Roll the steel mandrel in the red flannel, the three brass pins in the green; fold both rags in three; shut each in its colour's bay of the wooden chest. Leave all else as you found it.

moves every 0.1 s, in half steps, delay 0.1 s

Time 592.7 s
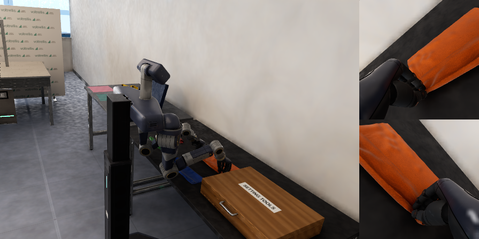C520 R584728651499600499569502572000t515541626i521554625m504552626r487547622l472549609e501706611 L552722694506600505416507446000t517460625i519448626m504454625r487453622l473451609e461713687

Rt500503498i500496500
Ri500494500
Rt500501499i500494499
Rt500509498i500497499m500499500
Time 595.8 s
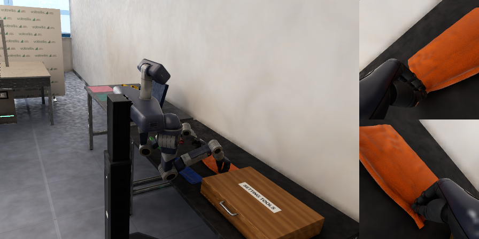C520 R581725649500600499569501573000t514550623i522554626m503550625r487547622l472549609e499707609 L552721694506600505416507446000t517460625i519448626m504454625r487453622l473451609e461713687

R499484499
R499488499
hold
Rt501493501i498497499m500501501r500504500l501504500
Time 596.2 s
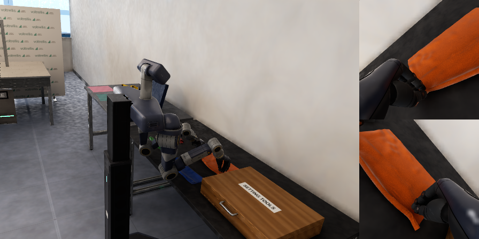C520 R581722649501600500569500573000t514550623i523554626m504550625r487547622l472549609e500707610 L553722694506600505416507446000t517460625i519448626m504454625r487453622l473451609e461713687

hold
Ri499498499
Rt500499499i500496499m500501500
hold
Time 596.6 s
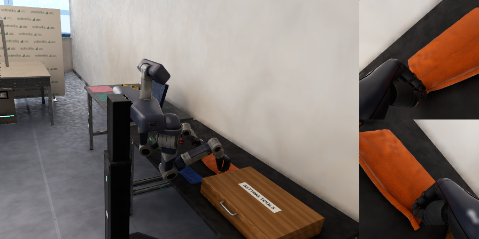C520 R581722649501600500569500573000t514544624i521553626m504551625r487551622l473553609e500707610 L553722694506600505416507446000t517460625i519448626m504454625r487453622l473451609e461713687

Rt501503499
Rt501503499i500497499
hold
Rm500499500
hold
hold
hold
Rt501502499
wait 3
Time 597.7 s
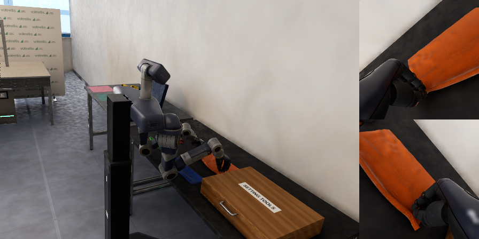C520 R581722649501600500569500573000t514544623i522552626m504550625r487551622l473553609e500707610 L553722694506600505416507446000t517460625i519448626m504454625r487453622l473451609e461713687

hold
R493496499504498496500i500498499 L499496499
R487494499507498493500t500496500i500504500m500505500r500505501l499505501 L500492500
R480494498509496490500t500487501i500512501m500509501r500513501l499512501 L500488500
R475492501510494485500t500481501i500512500m500513501r500518501l500513500 L499488499499500501500
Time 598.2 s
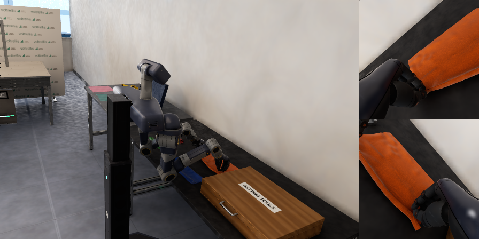C520 R579722649506600504567493574000t514540624i522555626m504554625r487555622l472558610e497709605 L553720694506600505416507446000t517460625i519448626m504454625r487453622l473451609e462712688

R473492503512492484500i499513500m500511500r500513500l499512499 L499486499
R473494503512492484500i499508500m500510500r500507499l500508499 L500486500
R475496504512494484500i499505500l500505500 L501486501
R475496504512494484500m500503500 L500486500
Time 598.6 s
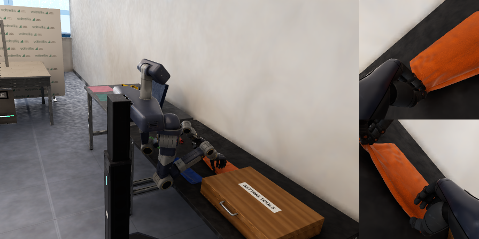C520 R574720651518597513561478576028t514525624i521568626m504567626r487568622l472570609e492714590 L553718694505600504416506446000t517460625i519448626m504454625r487453622l473451609e464712690

R475498504512492484500t501500500i500500499 L501486499
R473502506510492485500 L501486499
R475502507509494484500t501501500 L500486500
R474502509510494482500 L501486501
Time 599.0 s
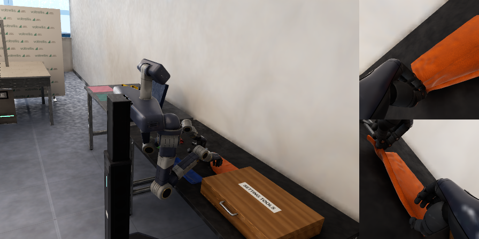C520 R569720652529593522554465577028t515525624i521568625m504568626r487569622l472571609e493715570 L553715694505600504416506446000t517460625i519448626m504454625r487453622l473451609e466711692

R474504509510494482500 L501486501
R474506509510494482500 L501486501
R474508511510492482500 L501486501
R474510511509492484500 L500486503
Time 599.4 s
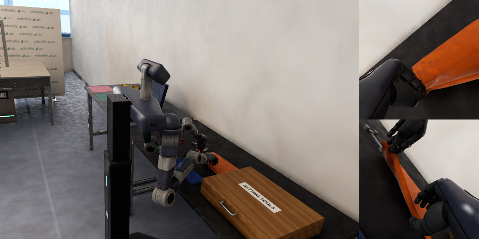C520 R564721655540586530544453576028t515525624i521568625m504568626r487569622l472571609e497712554 L554712695505600504416506446000t517460625i519448626m504454625r487453622l473451609e469709694

R479508508506496487500 L499488501
R485506505506496490500 L500492500
R492504503
L499498499
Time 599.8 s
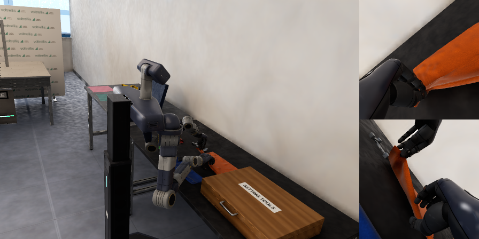C520 R561722657545582535538446575028t515525624i521568625m504568626r487569622l472571609e497711549 L554710695505600504416506446000t517460625i519448626m504454625r487453622l473451609e470709695

hold
hold
R497498500
L497498500
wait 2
L497500500
hold
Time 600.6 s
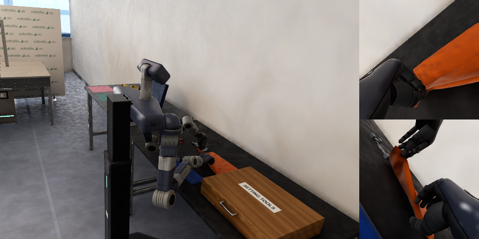C520 R561722657545582535538446575028t515525624i521568625m504568626r487569622l472571609e497711549 L554710695505600504416506446000t517460625i519448626m504454625r487453622l473451609e470709695

hold
R499500501501502499500t500496500i500504500m500504500r500504500l500504500
R502500504504506498500t500492500i500508500m500508500r500508500l500508500
R505500507506508500500t500493500
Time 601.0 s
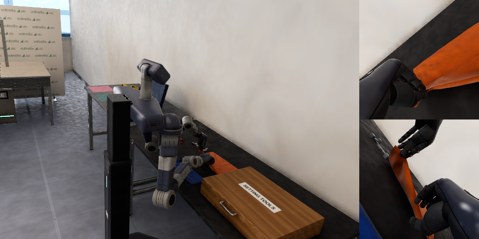C520 R561722657546581536539446575031t515524624i521570625m504570626r487571622l472573609e496711550 L554710695505600504416506446000t517460625i519448626m504454625r487453622l473451609e470709695

R505500510508510500500
R505502512510512501500
R505502512510510501500
R505500512508510500500
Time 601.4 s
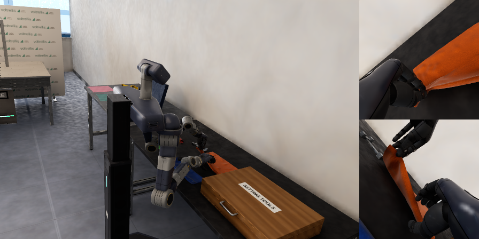C520 R563723660548579537545441568043t515518624i521576625m503576626r487577622l472579609e494712554 L554710695505600504416506446000t517460625i519448626m504454625r487453622l473451609e470709695

R503500511508510500500
R503500508508508500500
R502500507506506500500 L499498499
R500498503503504500500
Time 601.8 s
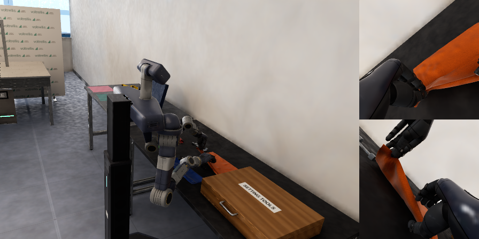C520 R564723662551577538549437561043t515518624i521576625m503576626r487577622l472579609e493713556 L554710696505600504416506446000t517460625i519448626m504454625r487453622l473451609e470709695

hold
hold
hold
R501500501
R506500505
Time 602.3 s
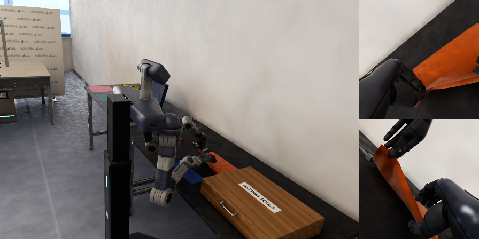C520 R564723663552577538549437560043t515518624i521576625m503576626r487577622l472579609e493713557 L554710695505600504416506446000t517460625i519448626m504454625r487453622l473451609e470709695

R510500509
R512500511
R513498512
R515500510
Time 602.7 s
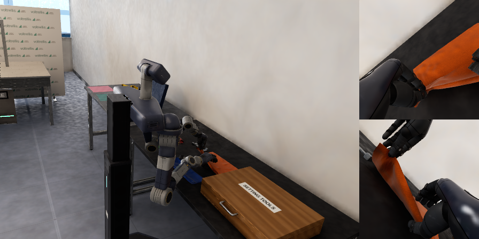C520 R567723665551577538549437560043t515518624i521576625m503576626r487577622l472579609e493714561 L554710696505600504416506446000t517460625i519448626m504454625r487453622l473451609e470709695

R515500510
R515498510
R515498510503500500500
R513500512
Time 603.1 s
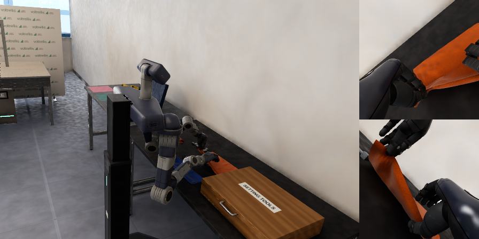C520 R571723668551577538549437560043t515518624i521576625m503576626r487577622l472579609e493715566 L554710696505600504416506446000t517460625i519448626m504454625r487453622l473451609e470709695

R510500509
R507498504
R503498503
R500500500
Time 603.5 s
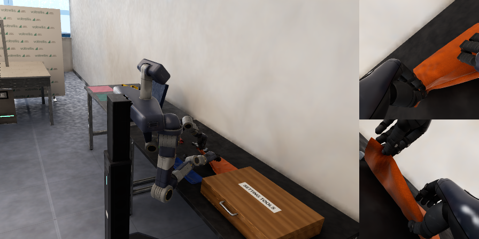C520 R573723670551576539549436559043t515518624i521576625m503576626r487577622l472579609e494715569 L554710696505600504416506446000t517460625i519448626m504454625r487453622l473451609e470709695

hold
hold
R497500495t500509500i500492500m501491500r500492500l500492500
R495500493499498501500t500513500i500488500m501487500r500488500l500489500
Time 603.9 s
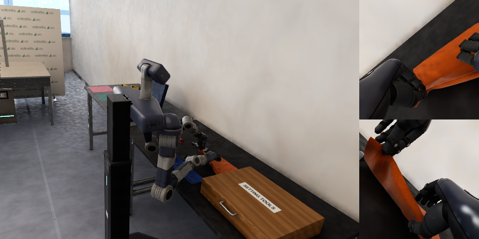C520 R573723669551576539550436559040t515519624i521575625m504574626r487575622l472577609e494715568 L554710696505600504416506446000t517460625i519448626m504454625r487453622l473451609e470709695

R495500493t500513500i500488500m500487500r500488500l501489500
R495500493t500501500i500499500m500499500l501493500
R495500493t501507498i499496499m500498499r500493500l500493500
R495500493t500501500i500498500r500496500
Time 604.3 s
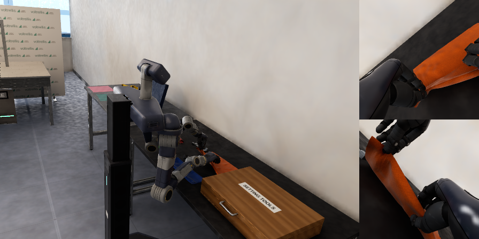C520 R573724668551577539549437560021t515529624i521566625m504565626r487563622l473565610e493715567 L554710696505600504416506446000t517460625i519448626m504454625r487453622l473451609e470709695

R497500492t500507498i500495499m500495499r500495500l500495500
R497502492t501511497i500493499m500495499
R498502493t500499500i499500500m500501500
R498500493t500504500i500498500m500500499
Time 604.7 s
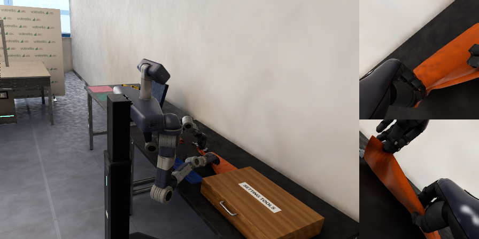C520 R572724667551577539549437560006t516539622i521559624m504560624r487558622l472560609e493715565 L554710695505600504416506446000t517460625i519448626m504454625r487453622l473451609e470709695

Rt499494503i500501501m500500501r500503500l500503500
Rt500501500i500498500m500499500r500499500l500499500
Rt499496501i500501501m500499501r500503500l500502500
hold
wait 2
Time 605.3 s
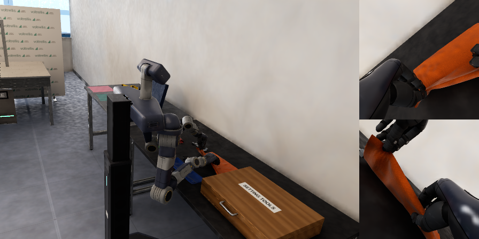C520 R572724666551577539549437560013t515533624i521561626m504560625r487561622l472563610e493715565 L554710696505600504416506446000t517460625i519448626m504454625r487453622l473451609e470709695

hold
R500498494
R502498491499500501500
R506498487497502503500
R509498484497502503500
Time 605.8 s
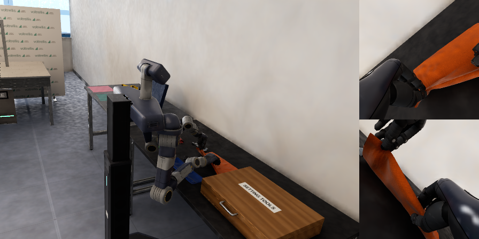C520 R573724664550578538551438560013t515533624i521561626m504560625r487561622l472563610e493715564 L554710695505600504416506446000t517460625i519448626m504454625r487453622l473451609e470709695

R510496482497500503500
R510496482496500504500
R509498481
R509496481497500503500
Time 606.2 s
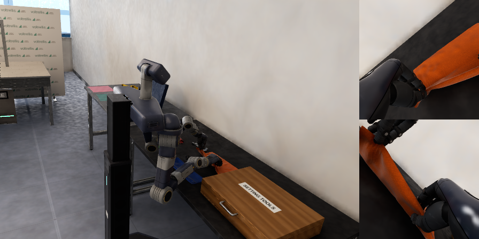C520 R576724661548580536552441562013t515533624i521561626m504560625r487561622l472563610e493714564 L554710696505600504416506446000t517460625i519448626m504454625r487453622l473451609e470709695

R510496482496500504500
R509496484495502506500
R510498482495502506500
R510496482496500507500
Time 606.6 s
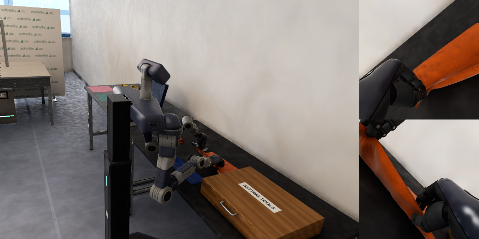C520 R578724657545583533555446563013t515533624i521561626m504560625r487561622l472563610e492715565 L554710695505600504416506446000t517460625i519448626m504454625r487453622l473451609e470709695

R509494484496500507500
R507496483496502507500
R509496481495502506500
R509496481495500506500
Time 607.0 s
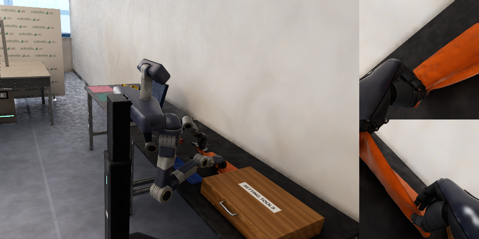C520 R580723653540587530558451565013t515533624i521561626m504560625r487561622l472563610e492715568 L554710695505600504416506446000t517460625i519448626m504454625r487453622l473451609e470709695

R506496487498500506500
R504496490
R501498493499500501500
R500500497
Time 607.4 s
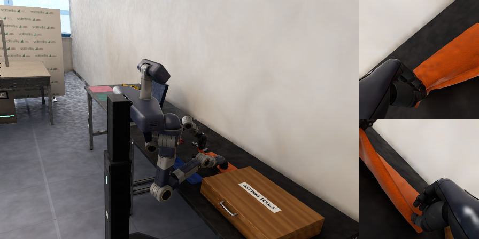C520 R581722651538588529560453565013t515533624i521561626m504560625r487561622l472563610e492715570 L554710696505600504416506446000t517460625i519448626m504454625r487453622l473451609e470709695

hold
hold
hold
R494498498499500501500t500492500i500508500m500509500r500508500l500508500
R493496496497500503500t500490500i500509500m500510500r500509500l500510500
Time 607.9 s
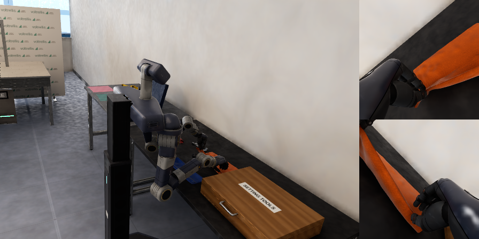C520 R581723651537589528560454566015t515532624i521562626m504562625r487563622l472564610e492715570 L554710695505600504416506446000t517460625i519448626m504454625r487453622l473451609e470709695

R490494496495500506500
R490492496493498507500
R491492498493498507500
R493496499492500509500
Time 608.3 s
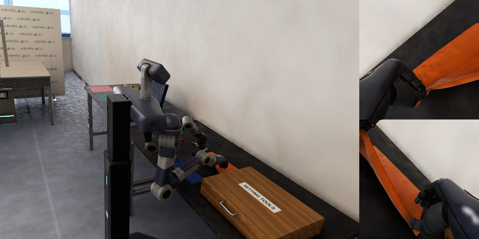C520 R579721650532592524562460568032t515523624i521570626m504570625r487570622l472572610e493715573 L554710695505600504416506446000t517460625i519448626m504454625r487453622l473451609e470709695

R496496502491498510500
R497496503491498510500e505498555
R499496504489498512500
R496496507491496513500
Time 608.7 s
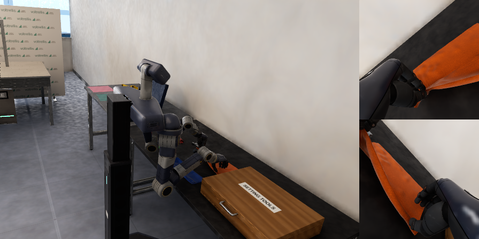C520 R579721651524596518564471572032t515523624i521570626m504570625r487570622l472572610e494715584 L554710695505600504416506446000t517460625i519448626m504454625r487453622l473451609e470709695

R499496504491498510500
R498496506491498510500
R498496506492498509500
R498498506495498506500
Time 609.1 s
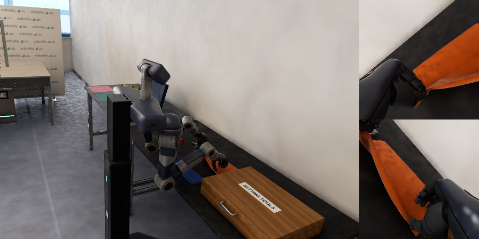C520 R578721652516598512564481574032t515523624i521570626m504570625r487570622l472572610e496713594 L554710696505600504416506446000t517460625i519448626m504454625r487453622l473451609e470709695

hold
R499498499499500501500
hold
hold
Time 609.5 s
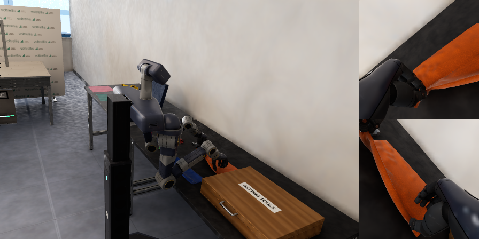C520 R578720652514598510564483575032t515523624i521570626m504570625r487570622l472572610e497713595 L554710696505600504416506446000t517460625i519448626m504454625r487453622l473451609e470709695

hold
R494500498503500497500
R487500497505498494500
R483502498506498490500
R480504498508496488500
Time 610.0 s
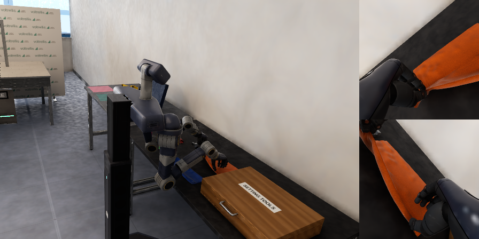C520 R577721652517598513563479575032t515523624i521570626m504570625r487570622l472572610e495714589 L554710696505600504416506446000t517460625i519448626m504454625r487453622l473451609e470709695

R481506497509496487500
R484506497509496487500
R489508498509496487500
R492510500508496488500
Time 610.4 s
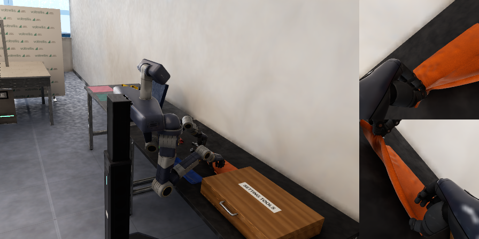C520 R574722652526595519558469575032t515523624i521570626m504570625r487570622l472572610e493715575 L554710695505600504416506446000t517460625i519448626m504454625r487453622l473451609e470709695

R494514500507498493500
R497516500
R499512501500500500500
R500508503
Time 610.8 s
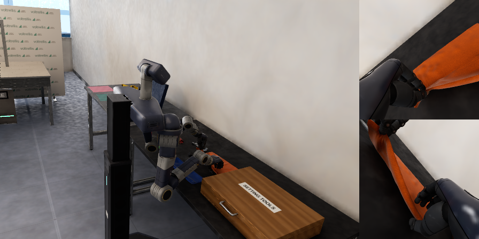C520 R573725652530593523556463574032t515523624i521570626m504570625r487570622l472572610e493715570 L554710695505600504416506446000t517460625i519448626m504454625r487453622l473451609e470709695

R503504505
R507500507
R510498509
R512498511
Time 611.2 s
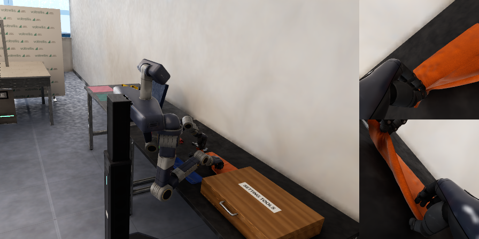C520 R574726654530593523556464575032t515523624i521570626m504570625r487570622l472572610e493715573 L554710695505600504416506446000t517460625i519448626m504454625r487453622l473451609e470709695

R510500509
R509500505
R506498502
hold
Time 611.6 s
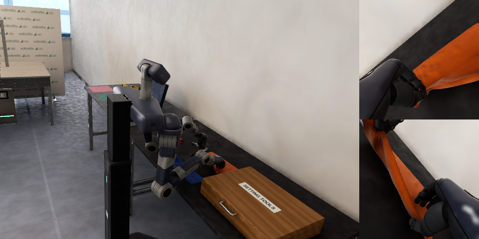C520 R577726656530593523556464575032t515523624i521570626m504570625r487570622l472572610e493715577 L554710696505600504416506446000t517460625i519448626m504454625r487453622l473451609e470709695

hold
hold
Rt500505500i500493500m500495500r500495500l500495500
hold
Ri500493499m500495500r500495500l500495500
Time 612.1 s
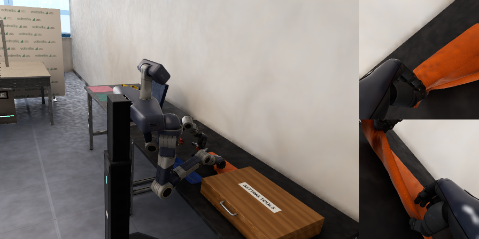C520 R577726656530593523556464575025t515526624i521565626m504567625r487567622l472569610e493715577 L554710695505600504416506446000t517460625i519448626m504454625r487453622l473451609e470709695

Rt500504500i500493499m500495500r500494500l500494500
Rt500504500i500494500m500495500r500495500l500494500
Rt500504500m500495500r500494500l500494500
Rt500504500i500495500m500495500r500494500l500494500
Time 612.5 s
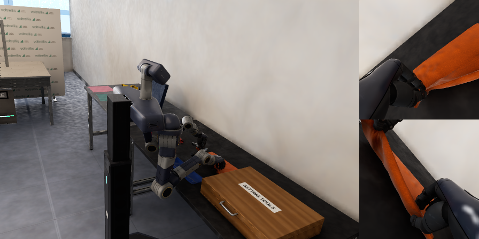C520 R577726656530593523556464575014t515531624i521558626m504561625r487561622l472562610e493715577 L554710696505600504416506446000t517460625i519448626m504454625r487453622l473451609e470709695

Rt500504500i500494500m500495500r500494500l500494500
Rt500504500i500494500m500495500r500494500l500494500
Rt500504500i500494500m500495500r501494500l501494500
Rt500505500i500494499m500495500r501494500l501494500
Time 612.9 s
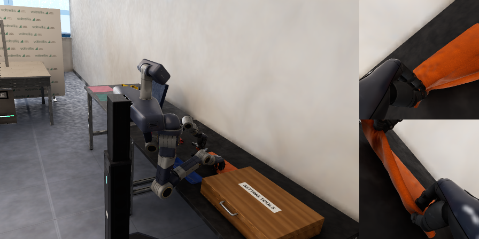C520 R577726656530593523556464575004t515535624i521552626m504555626r487553622l472555610e493715577 L554710696505600504416506446000t517460625i519448626m504454625r487453622l473451609e470709695

Rt500505500i500495498m500495500r500494500l501494499
Rt500506500m500494500
Rt500507500m500494500
Rt500507498m500498499
